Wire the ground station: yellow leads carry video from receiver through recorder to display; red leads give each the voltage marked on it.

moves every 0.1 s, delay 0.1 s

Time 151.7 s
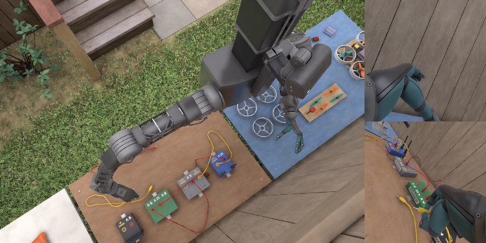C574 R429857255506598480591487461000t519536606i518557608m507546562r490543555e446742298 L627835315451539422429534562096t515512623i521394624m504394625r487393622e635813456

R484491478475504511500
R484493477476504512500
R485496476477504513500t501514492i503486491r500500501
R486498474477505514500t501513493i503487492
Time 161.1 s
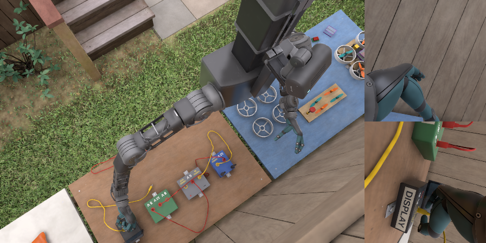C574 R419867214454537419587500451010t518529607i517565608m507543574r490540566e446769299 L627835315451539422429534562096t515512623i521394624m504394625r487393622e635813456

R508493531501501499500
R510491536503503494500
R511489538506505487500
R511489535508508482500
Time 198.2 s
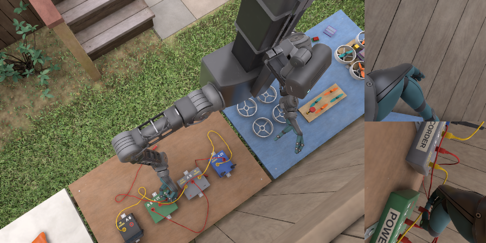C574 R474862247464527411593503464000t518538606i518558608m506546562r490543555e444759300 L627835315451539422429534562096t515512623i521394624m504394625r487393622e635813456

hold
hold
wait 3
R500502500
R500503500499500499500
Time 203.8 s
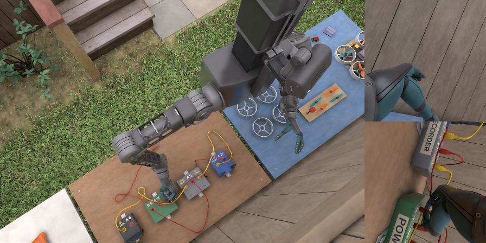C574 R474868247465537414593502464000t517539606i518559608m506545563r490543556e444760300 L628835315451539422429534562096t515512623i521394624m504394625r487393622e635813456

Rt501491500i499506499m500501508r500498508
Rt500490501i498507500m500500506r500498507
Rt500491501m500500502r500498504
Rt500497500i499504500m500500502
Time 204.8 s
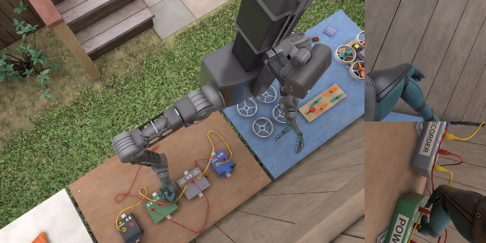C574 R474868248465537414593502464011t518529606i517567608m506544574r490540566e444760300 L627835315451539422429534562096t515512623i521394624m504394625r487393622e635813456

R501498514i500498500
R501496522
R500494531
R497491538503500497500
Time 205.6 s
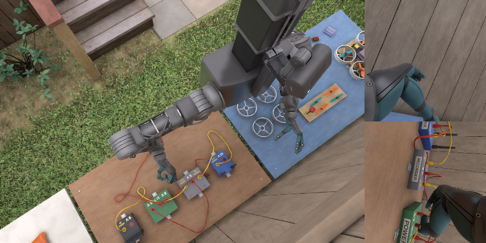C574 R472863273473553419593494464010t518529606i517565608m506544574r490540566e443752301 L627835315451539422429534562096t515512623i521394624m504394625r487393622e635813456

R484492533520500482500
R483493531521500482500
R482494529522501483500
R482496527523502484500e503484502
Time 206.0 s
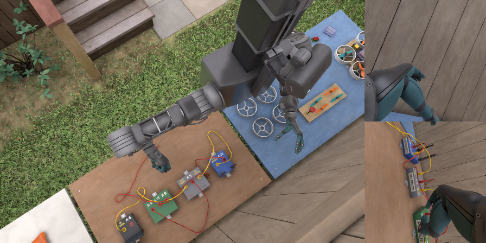C574 R466860288491579439590480462010t518529606i517565608m506544574r490540566e445741301 L628835315451539422429534562096t515512623i521394624m504394625r487393622e635813456

R483497526523503485500e503489500
R483499526524503486500
R482500525525503487500
R483502524526504488500
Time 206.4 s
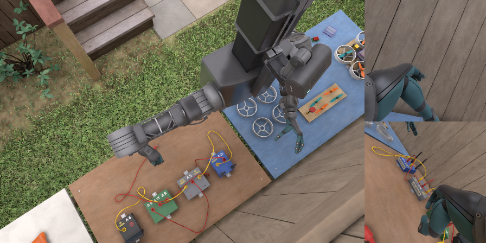C574 R459860300509595469584476451010t518529606i517565608m506544574r490540566e446736301 L628835315451539422429534562096t515512623i521394624m504394625r487393622e635813456

R484504523527505489500
R485508523527506490500
R486512522527506492500
R489516520525505494500
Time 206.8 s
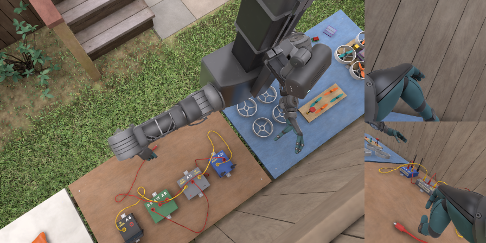C574 R453862312524597506577485438010t518529606i517565608m506544574r490540566e447738299 L627835315451539422429534562096t515512623i521394624m504394625r487393622e635813456

R493520516522504496500
R496521512516504497500
R498521509509502498500
R500518506504501500500
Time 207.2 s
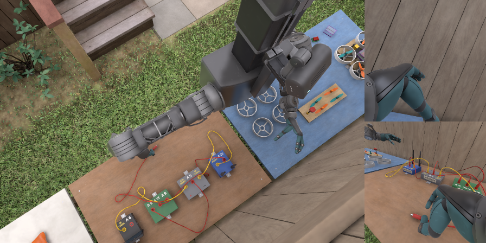C574 R451870319531590531573499431010t518529606i517565608m506544574r490540566e445747299 L628835315451539422429534562096t515512623i521394624m504394625r487393622e635813456

R501513503
R501509500
R500506500500500500500
hold
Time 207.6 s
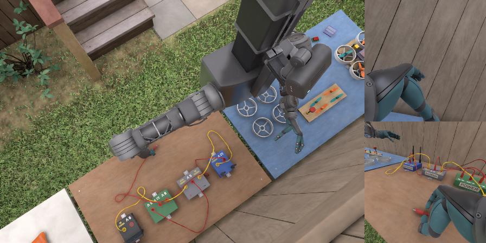C574 R451876321531589533572500431010t518529606i517565608m506544574r490540566e444752301 L628835315451539422429534562096t515512623i521394624m504394625r487393622e635813456

R501501500
hold
hold
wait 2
R503502500
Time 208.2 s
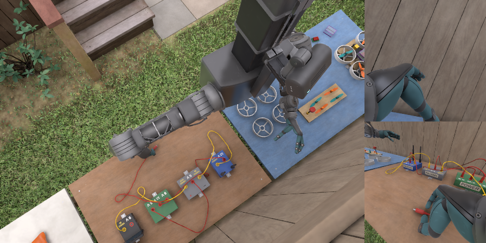C574 R451876321531589533572500431010t518529606i517565608m506544574r490540566e444753301 L628835315451539422429534562096t515512623i521394624m504394625r487393622e635813456

R507504501
R511507501
R512509501
R509512500
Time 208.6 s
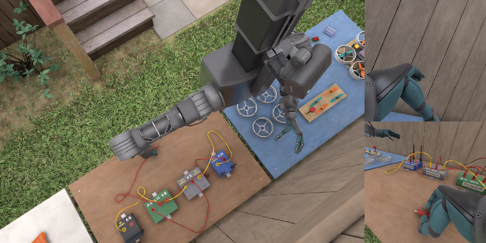C574 R454878321531589533572500431010t518529606i517565608m506544574r490540566e443754301 L627835315451539422429534562096t515512623i521394624m504394625r487393622e635813456

R505513500
R502512500
R501509500
R500507500
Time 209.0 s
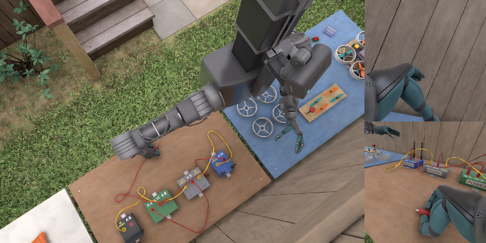C574 R457883321531589533572500431010t518529606i517565608m506544574r490540566e443758302 L628835315451539422429534562096t515512623i521394624m504394625r487393622e635813456

R500504500
hold
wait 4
Rt499504500i500496501
hold
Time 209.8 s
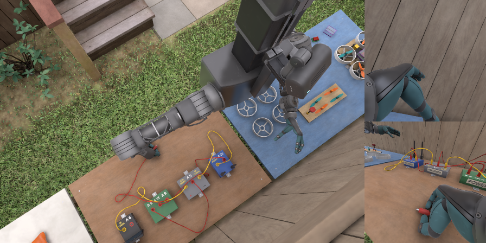C574 R457884321531589533572500431010t518529606i518564607m506544574r490540566e443759302 L627835315451539422429534562096t515512623i521394624m504394625r487393622e635814456

Ri500496501
Rt500503500i501496500
Ri501496501
Rt499498501i500496501
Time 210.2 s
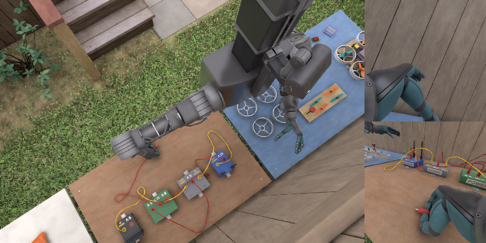C574 R457884321531589533572500431004t518533606i519560607m506544574r490540566e443759302 L627835315451539422429534562096t515512623i521394624m504394625r487393622e635814456

R500503501t499498500i499500500
Rt500501499i500499499m500500499r500500499
Rt500503499i500499499m500500497r500500497
Ri500498500
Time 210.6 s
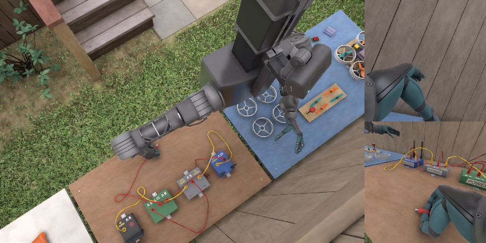C574 R457884321531589533572500431003t518533605i519558606m506544573r490540565e443759302 L628835315451539422429534562096t515512623i521394624m504394625r487393622e635813456

Rm500500497r500500497
Rt499502499i500497500m500500497r500500497
hold
Rm500500497r500501497
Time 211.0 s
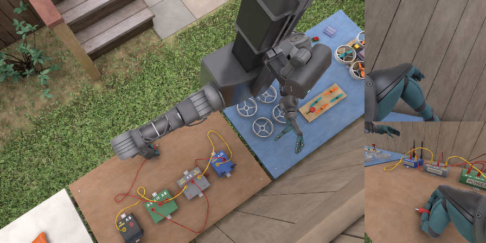C574 R457884321531589533572500431002t518534605i519558606m507544569r490540561e443759302 L627835315451539422429534562096t515512623i521394624m504394625r487393622e635813456

hold
R500500501t501509497i502491497m500500498
R500497501t502518490i504483490r500501499
R500492500t504526482i506477482m500500498r500501499
R499486498t503523485i504479485m500500497r500501498
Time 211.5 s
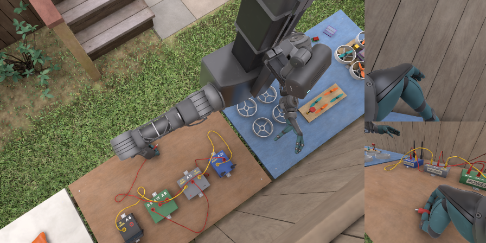C574 R457884321531589533572500431000t518535605i519557607m507544567r490541559e443759302 L628835315451539422429534562096t515512623i521394624m504394625r487393622e635814456

R498481496498499500500t502520488i504481488r500501497
R497478494495499500500t501515492i503485491m500500497
R495475489491499501500t501512494i503487493m500501498r500501498
R492473483487498502500t501512493
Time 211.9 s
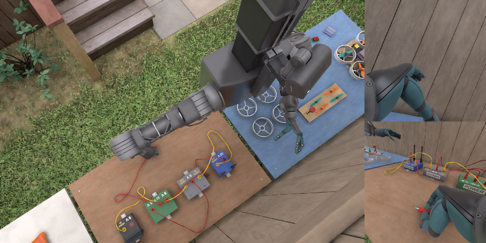C574 R456877319531590530573498432000t518536606i519557608m507544563r490543556e444752300 L627835315451539422429534562096t515512623i521394624m504394625r487393622e635813456

R490473477484497503500
R488475471481496505500
R486478467479496506500
R484482464478497506500
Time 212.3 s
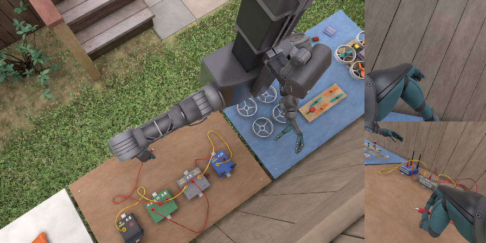C574 R451866309525596510576487436000t518536606i518557608m507545562r490543555e446742299 L627835315451539422429534562096t515512623i521394624m504394625r487393622e635813456

R483485463479497507500i503487492r500500501
R483487462480497508500
R484489461480498509500
R484491460480498510500
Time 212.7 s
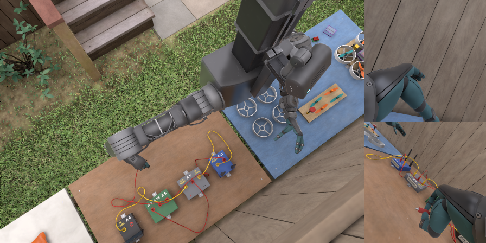C574 R444858292514597481581477446000t518536606i518557608m507545562r490543556e447736299 L628835315451539422429534562096t515512623i521394624m504394625r487393622e635813456

R484493460481498510500
R484494459481498511500
R485496459481499511500
R485497458482500512500
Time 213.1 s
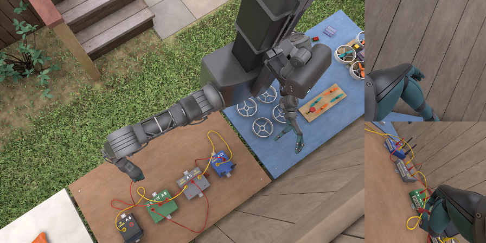C574 R436855274501589454586476455000t518536606i518557608m507545562r490543556e446735300 L627835315451539422429534562096t515512623i521394624m504394625r487393622e635813456

R486498458483500513500t501514492i503486491m500500501
R487499457483500513500t501513493i503487492
R488501457484500513500
R490502456485501514500t501514492i503486491
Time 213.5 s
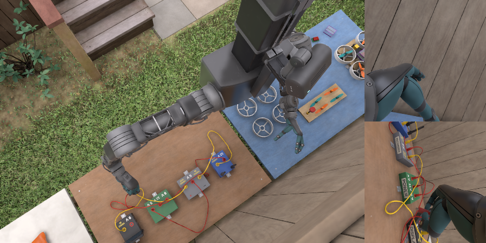C574 R429853255486573433590481461000t518536606i519557608m507545563r490543556e445738301 L627835315451539422429534562096t515512623i521394624m504394625r487393622e635813456

R493505454485501514500t501517490i504483488
R496507453486501513500t502520488i505481486
R499509456490502511500t502522486i505479484
R503510461494502507500t503524483i506477481
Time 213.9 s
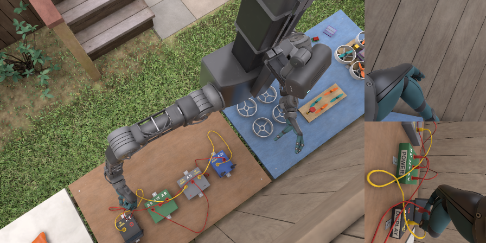C574 R425854235473553420592491463000t518536606i519557608m507545563r490543556e444747301 L627835315451539422429534562096t515512623i521394624m504394625r487393622e635813456

R505510468497501503500t503527480i506475478
R506509475i506475479
R505507482t503525482i506476480
R504505488500500500500t502521486i505478484m500501498r500501499
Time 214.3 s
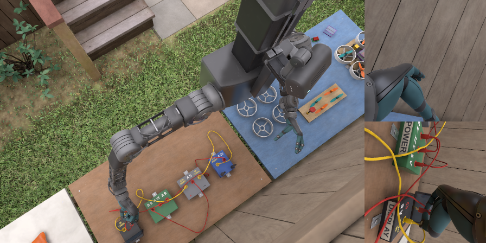C574 R427858221468546417592495461000t518537606i519557608m507545563r490543556e444755300 L628835315451539422429534562096t515512623i521394624m504394625r487393622e635813456

R503503492t501517489i504482487r500501498
R502502495t501513492i503485490
Rt501512493i503486491
R501501499m500499501r500500501
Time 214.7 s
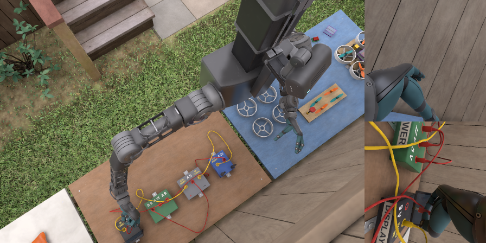C574 R428859217468546417592495461000t518536606i519557608m507546561r490544554e444757300 L628835315451539422429534562096t515512623i521394624m504394625r487393622e635813456

hold
hold
hold
hold
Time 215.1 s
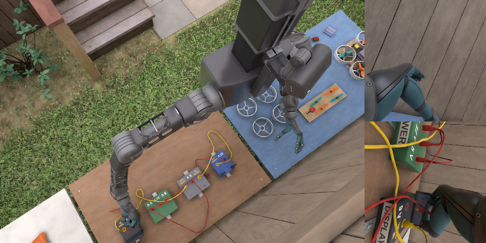C574 R428859216468546417592495461000t518536606i519557608m507545562r490544555e444758300 L628835315451539422429534562096t515512623i521394624m504394625r487393622e635813456

R500502500499500501500
R500505500498500501500
R500508501497500502500
R500508501497500502500
R500507500497500502500
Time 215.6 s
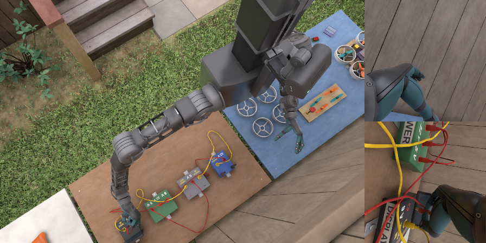C574 R428861216467543416592495462000t518536606i519557608m507545562r490544555e444760300 L628835315451539422429534562096t515512623i521394624m504394625r487393622e635813456

R500506500497500501500
R501505500498500501500
R500504500498500501500
hold
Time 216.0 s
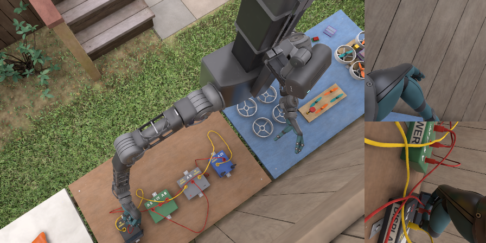C574 R428864217466539414592496462000t518536606i519557608m507545562r490544555e445764300 L628835315451539422429534562096t515512623i521394624m504394625r487393622e635813456

R500501500
hold
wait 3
R500501500501500500500
hold
